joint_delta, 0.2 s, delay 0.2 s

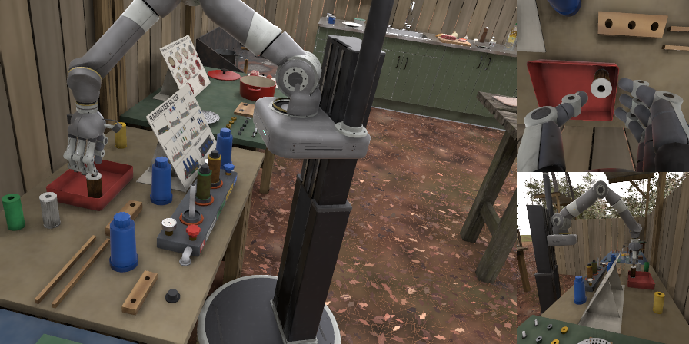R joints 27 54 25 90 -43 49 -67, 656 -103 152, 1 0 -100, 41 91 0, 56, tips 0 -39 176, 30 35 178, 0 40 178, -30 35 178. Torso joints 932. Base. Camera 481 1115 813, -26 -84 -48, -97 23 12

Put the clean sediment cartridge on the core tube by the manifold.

R432542512381486594494507t500495500i500506500m500502500r500506500 B500500500
